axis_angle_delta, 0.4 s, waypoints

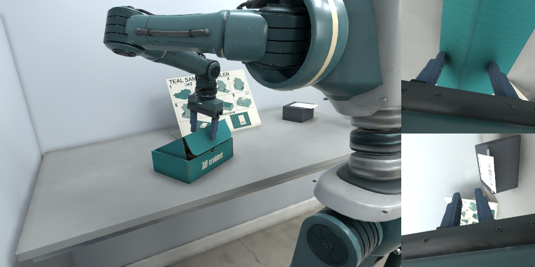R 475 -542 140, 97 19 -16, -15 -3 -99, 24. L 440 158 131, 16 5 -99, 93 32 17, 73. Base. Camera -290 591 421, 82 -47 -33, -52 -85 -7

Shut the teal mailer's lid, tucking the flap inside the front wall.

right position: 0.1 0.0 -0.1
left position: 0.8 0.3 -0.4; rotation: 0.29 -0.96 -0.01 6.8; gripper: 6.1
base: 0.0 0.0 0.0
